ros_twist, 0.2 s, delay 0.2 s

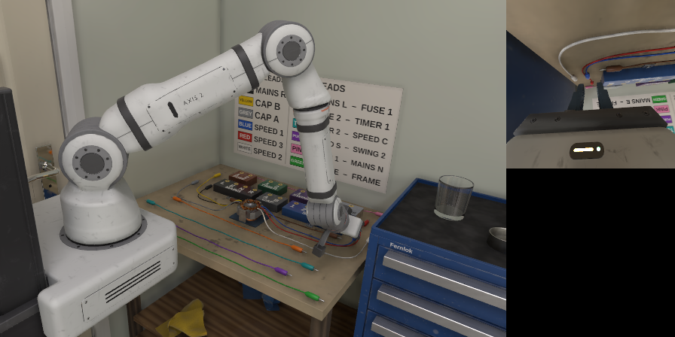R 587 -321 50, 80 0 -59, 1 100 1, 23. Base. Camera -376 -642 602, 78 52 -36, 56 -82 3

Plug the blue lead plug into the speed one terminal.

twist: {linear: {x: 0.057, y: -0.008, z: -0.068}, angular: {x: 0.00, y: -0.04, z: -0.03}}
gripper: {position: 0.023}
cmd_vel: {linear: {x: 0.000, y: 0.000}, angular: {z: 0.00}}
